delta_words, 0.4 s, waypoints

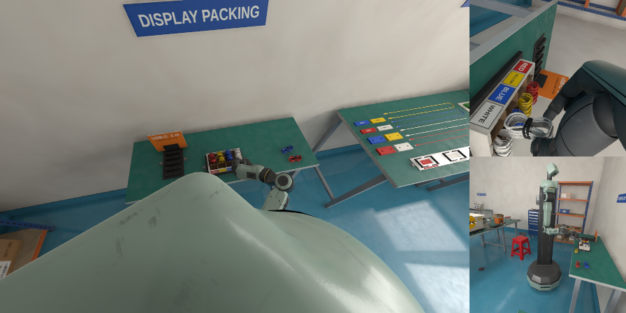R 26 694 393, -24 42 87, -97 -3 -25, 15, tips 20 33 149, 20 81 150, 8 54 76, -14 51 68. Base. Head 56 59. Camera 1597, 0 85 52, 100 0 0

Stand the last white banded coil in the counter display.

R left 3 down 7 away 10 tipnear 1 cw 1 tipright 2 close 15t501508498i501493499m500499501r500499500 B500500500 E500500
